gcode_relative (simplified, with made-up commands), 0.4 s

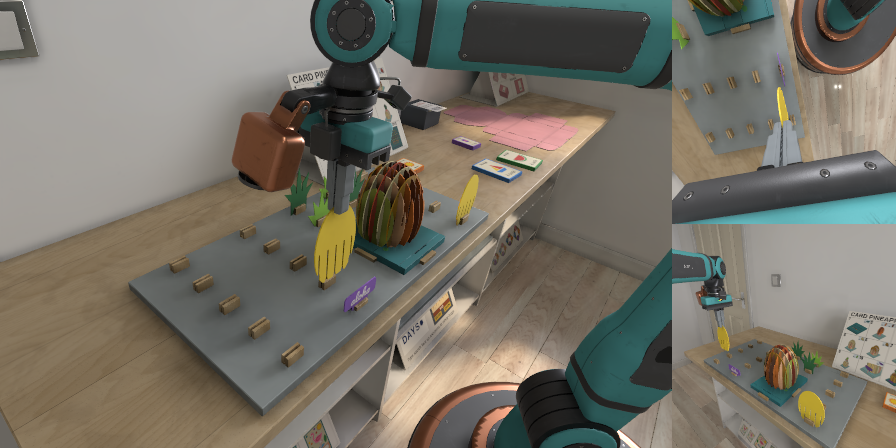R 319 361 245, 0 1 -100, -95 -32 0, 1. Camera -91 628 520, 71 -46 -53, -51 -86 6

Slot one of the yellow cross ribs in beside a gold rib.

G91 G1 X31.8 Y-73.8 Z34.8 A0.0 B0.0 C0.0 S0.0
